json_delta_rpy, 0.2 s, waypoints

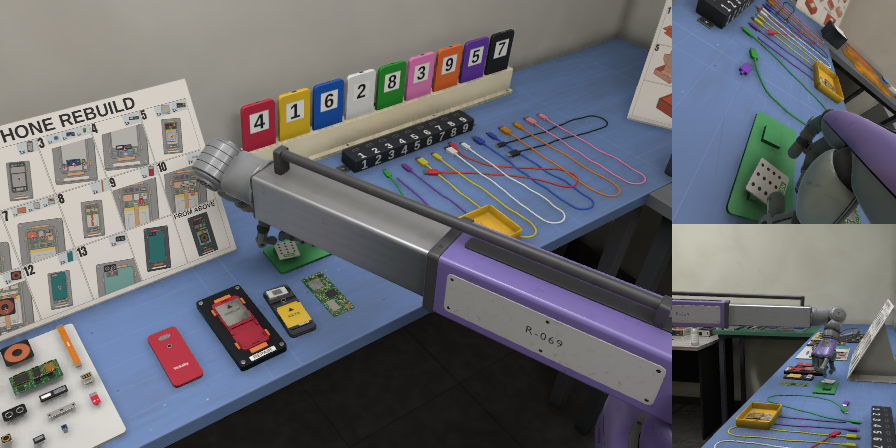R 670 -345 33, -1 -1 -100, -83 -55 1, 21, tips 17 20 105, 17 76 105, 6 36 87, -9 32 78, -18 32 70. Base. Camera 363 553 851, 18 -75 -63, -96 -26 3

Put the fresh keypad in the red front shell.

{"arm": {"position": {"x": 1.0, "y": 0.4, "z": -5.9}, "thumb": {"thumb_x": 0.1, "thumb_y": -0.2, "thumb_z": 0.0}, "middle": {"middle_x": -0.3, "middle_y": -0.1, "middle_z": -0.6}, "ring": {"ring_x": 0.0, "ring_y": -0.2, "ring_z": -0.5}, "little": {"little_x": 0.3, "little_y": 0.3, "little_z": 0.6}}}
